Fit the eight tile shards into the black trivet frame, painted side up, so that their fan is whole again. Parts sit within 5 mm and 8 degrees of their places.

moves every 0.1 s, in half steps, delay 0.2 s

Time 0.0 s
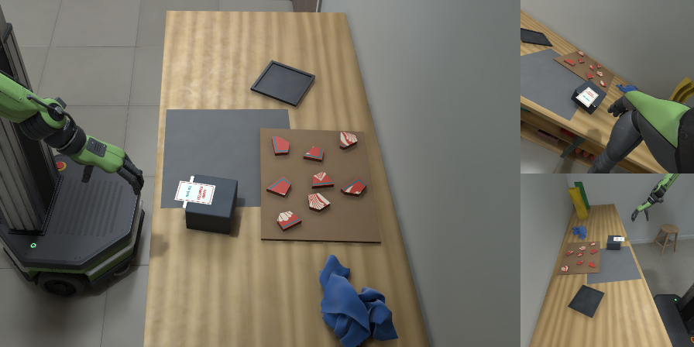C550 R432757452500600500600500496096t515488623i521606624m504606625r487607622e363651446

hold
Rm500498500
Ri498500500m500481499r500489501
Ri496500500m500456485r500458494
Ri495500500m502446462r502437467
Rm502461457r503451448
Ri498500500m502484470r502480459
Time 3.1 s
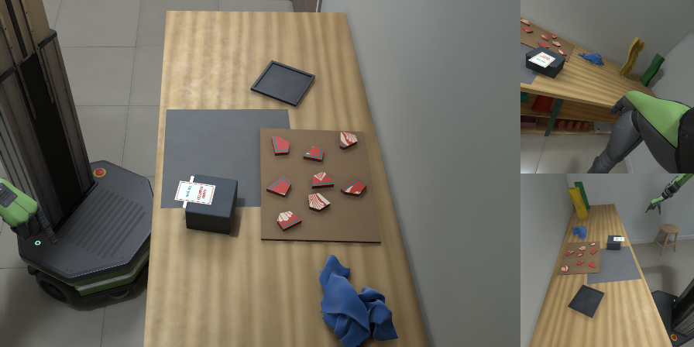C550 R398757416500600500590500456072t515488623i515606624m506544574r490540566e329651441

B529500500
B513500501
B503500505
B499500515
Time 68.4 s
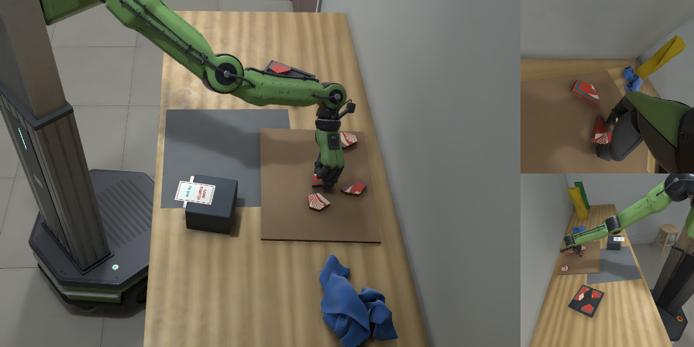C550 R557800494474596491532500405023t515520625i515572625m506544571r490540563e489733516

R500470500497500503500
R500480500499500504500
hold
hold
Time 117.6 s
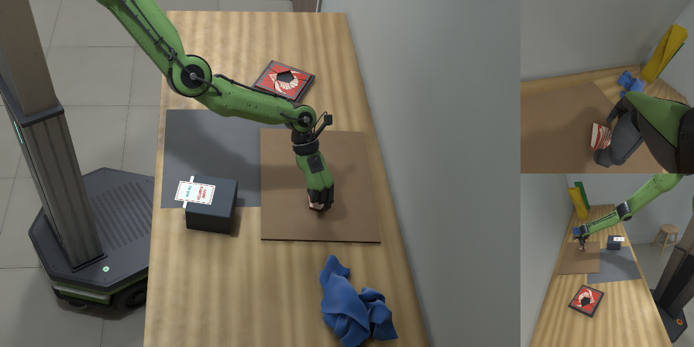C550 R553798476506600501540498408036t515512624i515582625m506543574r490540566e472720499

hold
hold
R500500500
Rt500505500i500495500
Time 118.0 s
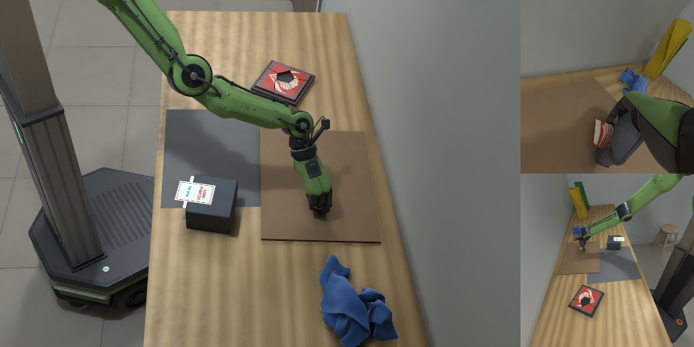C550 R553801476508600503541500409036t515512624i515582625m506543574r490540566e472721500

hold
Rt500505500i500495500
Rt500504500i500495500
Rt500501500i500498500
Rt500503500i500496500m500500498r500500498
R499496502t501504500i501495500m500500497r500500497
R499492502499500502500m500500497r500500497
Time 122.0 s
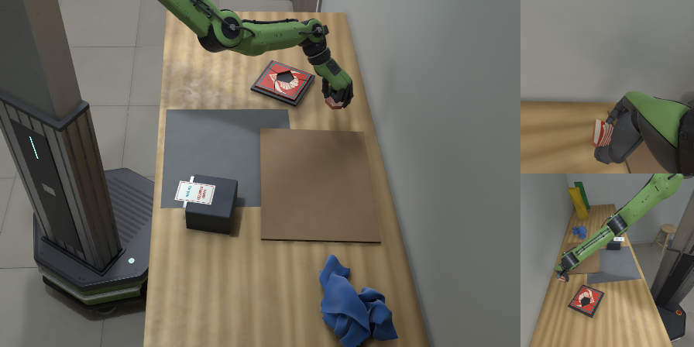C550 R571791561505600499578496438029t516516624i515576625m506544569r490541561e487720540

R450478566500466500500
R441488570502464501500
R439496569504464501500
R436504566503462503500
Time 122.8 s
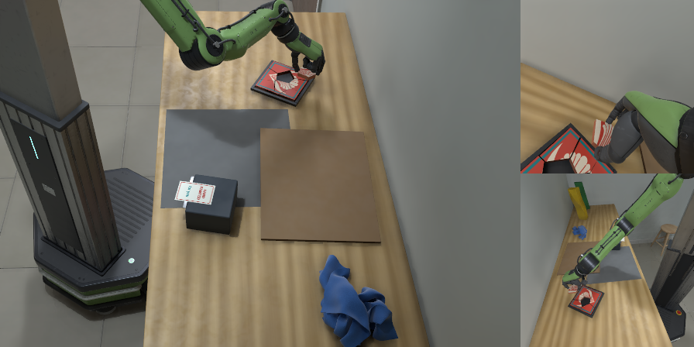C550 R549786586505600503598495482029t516516624i515576625m506544569r490541561e477727531

R456540534503476503500
R468532523503482503500
R478522516501488503500
R487512508502494501500
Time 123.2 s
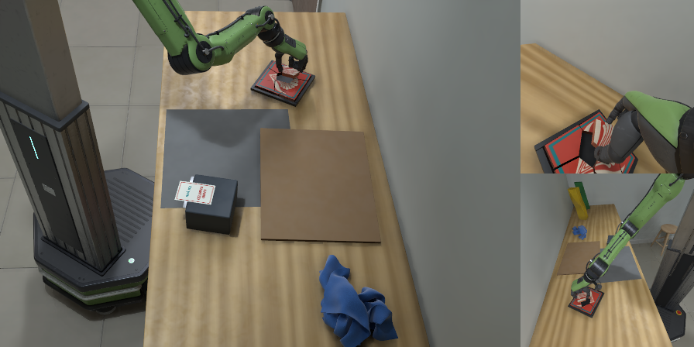C550 R538793595501600507600499502029t516516624i515576625m506544569r490541561e470732531

hold
hold
hold
hold
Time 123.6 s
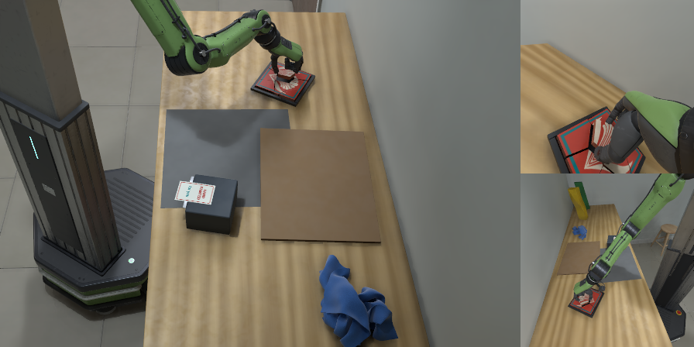C550 R536795596501600508600499506029t516516624i515576625m506544569r490541561e468733531

hold
R499500502
hold
hold
Rt499505500
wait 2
R498502499498496499500
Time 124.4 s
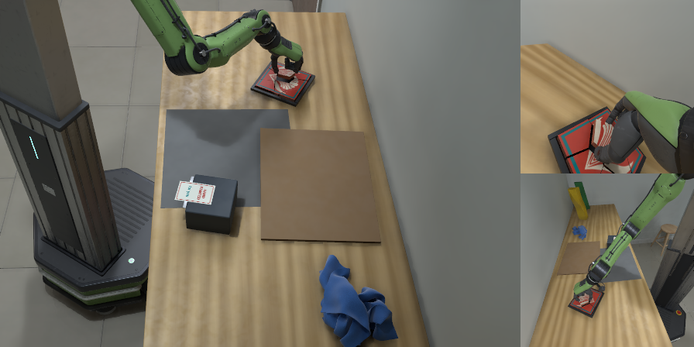C550 R536795596500600508600499506029t516516624i515576625m506544569r490541561e468733532

R497506497498494499500
R497508497
R498508499
R500508500
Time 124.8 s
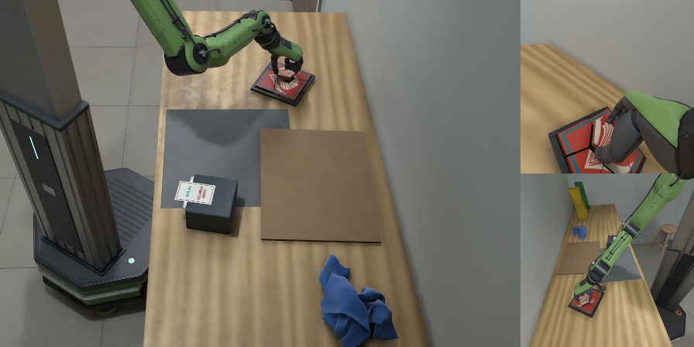C550 R536796596501600507600499508029t515516625i515576625m506544569r490541561e468733531

R500508500
R500508500
R499506502500500500500
hold
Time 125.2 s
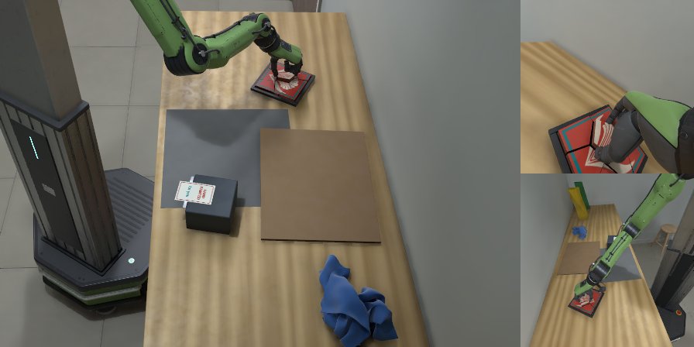C550 R536798596500600507600499509029t514516625i515576625m506544569r490541561e468733532

R498500499
Rt502505499
hold
hold
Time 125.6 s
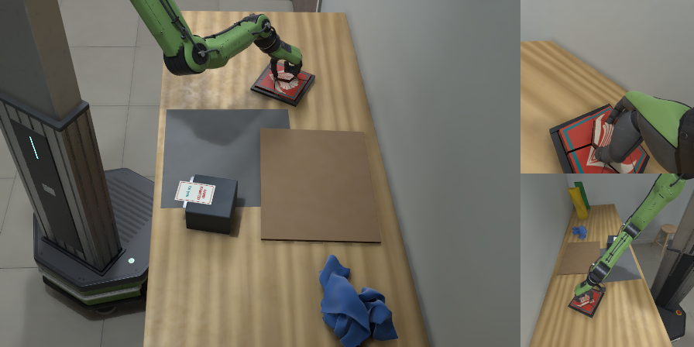C550 R536799596500600507600499509029t514516625i515576625m506544569r490541561e467733532

R500500500502504501500
R500500500502506501500t500504500i500496500
R500500500502506501500t500501500i500499500
Rt500499500i500501500
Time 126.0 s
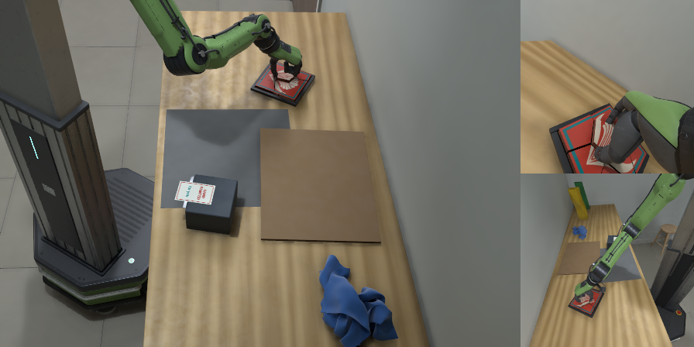C550 R536799596500600507600499509029t515516624i515577625m506544569r490541561e467733532

Rt500498500i500502500
Rt500498500i500503500
Ri500502500
R500500500
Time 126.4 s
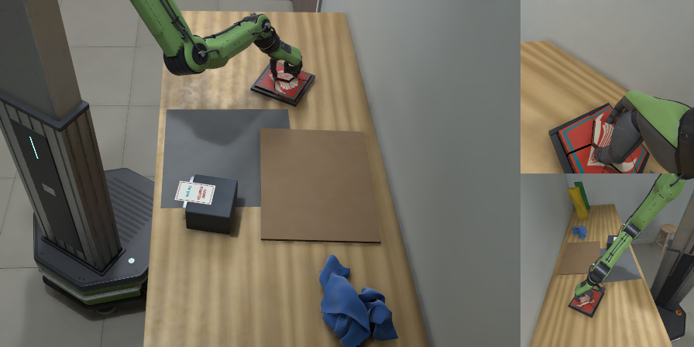C550 R536799596499600509600500505031t515515624i515578625m506544569r490541561e467733532

Ri500501500
hold
R500496500m500500501r500500501
R500490500498500499500
R500482500m500500502r500499502
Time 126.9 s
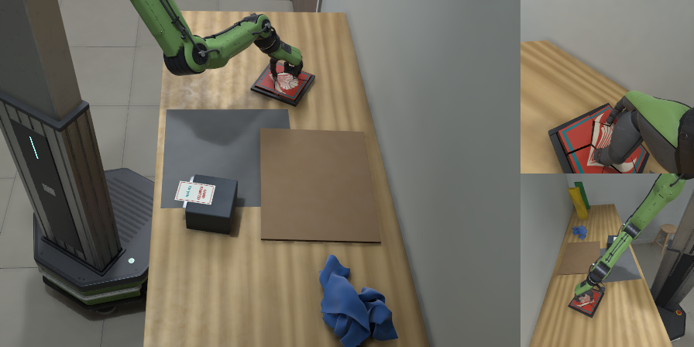C550 R536799596499600509600500505033t515513624i515580625m506544569r490541561e467733532

R499476502499500497500m500500503r500499503
R499470502499500497500m500500504
R498466499497500497500r500500502
R495458494495498496500
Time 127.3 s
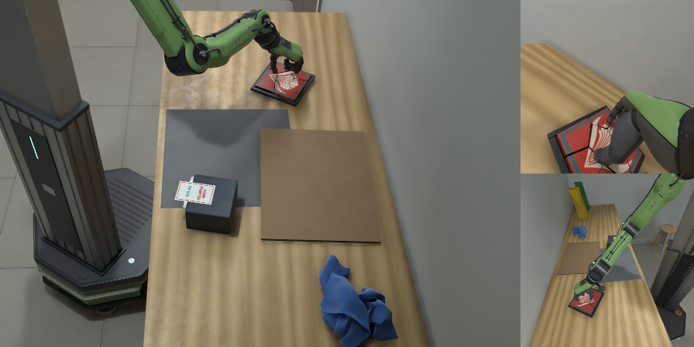C550 R536795596501600508600499505034t515513624i515580625m506543572r490540564e468733531

R490452486495498494500r500500501
R480448471492498493500
R471446453487498494500
R465450443485500495500
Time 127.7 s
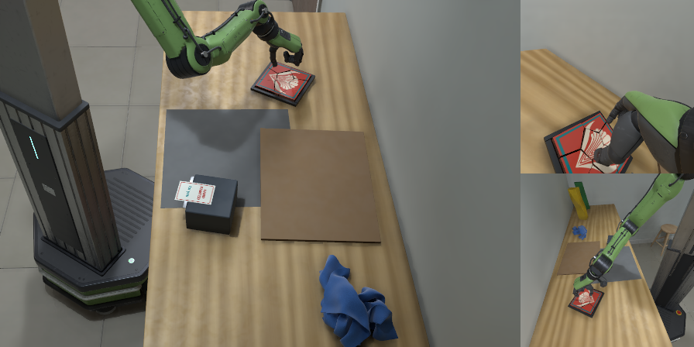C550 R535787594503600505600496506034t515513624i515580625m506543574r490540565e469731527

R463458443487502496500
R470472455490504497500
R480482469496504499500
R490492486498504499500
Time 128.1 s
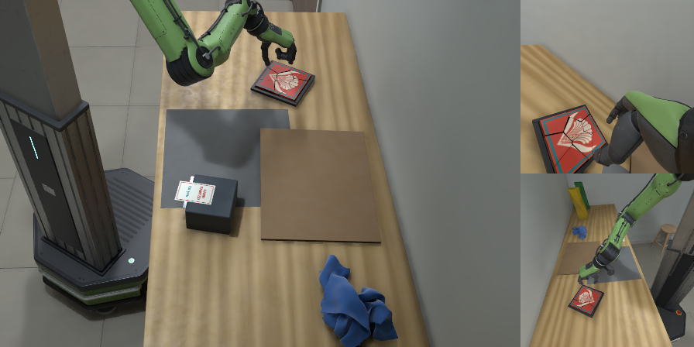C550 R528776582508600495599493507034t515513624i515580625m506543574r490540566e471724515

hold
hold
R500500500
hold
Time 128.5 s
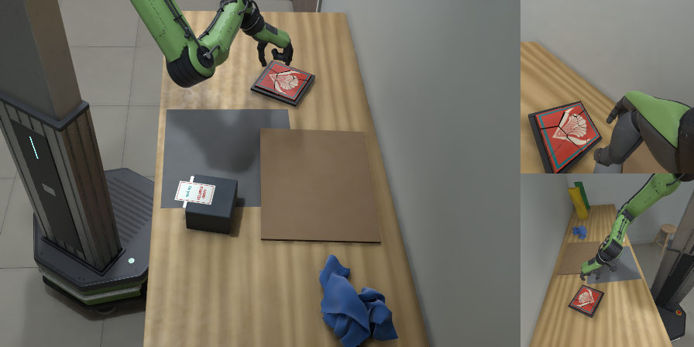C550 R526774579508599494600492505034t515513624i515580625m506543574r490540566e472721510

hold
hold
hold
hold
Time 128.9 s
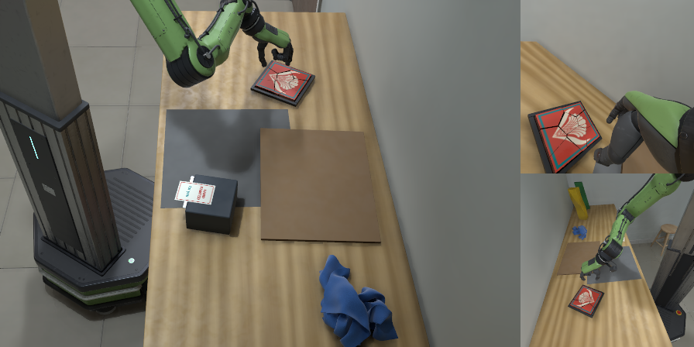C550 R526774579508599494600492505034t515513624i515580625m506543574r490540566e472721510

hold
hold
hold
hold
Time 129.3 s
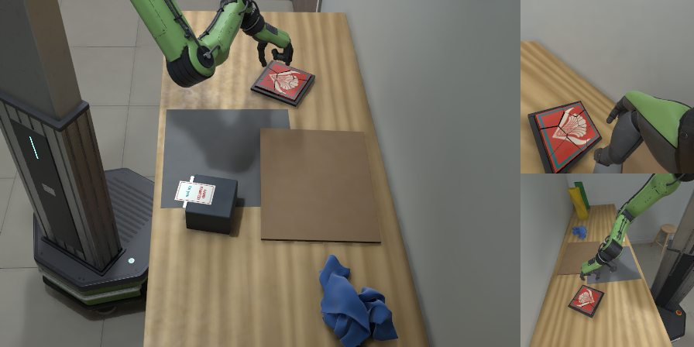C550 R526774579508599494600492505034t515513624i515580625m506543574r490540566e472721510

done
